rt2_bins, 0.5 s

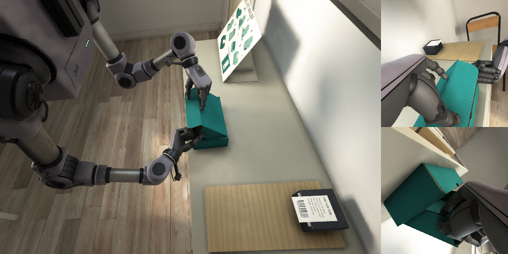R 403 -100 910, 94 31 12, -24 90 -37, 0, tips 15 39 123, 21 54 125, 5 45 63, -12 43 56, -28 40 51. L 398 16 978, -14 -26 -96, -67 74 -10, 49, tips 15 -3 125, 24 -90 125, 5 -43 74, -11 -40 66, -27 -38 59. Base. Camera 389 -488 1559, -3 55 -83, 100 -6 -8

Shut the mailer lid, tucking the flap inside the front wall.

0 128 128 128 128 128 128 254 127 118 132 129 138 132 128 128 128 128 128 128 128 128 128 130 127 118 128 132 130 127 128 128 128 128 128 128 128 128 128 128 128 128 128 128 128 128 128 128
